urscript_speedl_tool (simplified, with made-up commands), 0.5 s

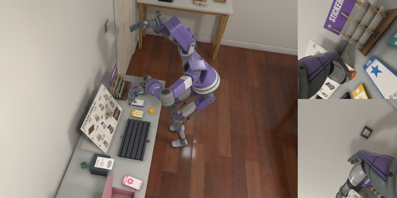R -32 1144 1690, -49 -6 -87, -84 29 46, 96, tips 15 -12 123, 21 106 124, 4 106 125, -13 107 122. L -56 1583 1351, -12 90 -41, 98 4 -18, 0, tips 15 -38 124, 17 -54 125, 6 -45 63, -10 -43 56. Base. Camera 1675, 4 76 65, 100 -5 0

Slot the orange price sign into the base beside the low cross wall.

right: speedl(in_tool([0.000, 0.000, 0.000, 0.00, 0.00, 0.00]), a=5)
right: rq_move(0)
right: set_thumb([0.000, 0.000, 0.000])
right: set_index([0.000, 0.000, 0.000])
right: set_middle([0.000, 0.000, 0.000])
right: set_ring([0.000, 0.000, 0.000])
left: speedl(in_tool([0.197, -0.100, -0.077, 0.01, 0.00, 0.00]), a=5)
left: rq_move(255)
left: set_thumb([0.000, 0.000, 0.000])
left: set_index([0.000, 0.000, 0.000])
left: set_middle([0.000, 0.000, 0.000])
left: set_ring([0.000, 0.000, 0.000])
set_base([0.000, 0.000, 0.000])
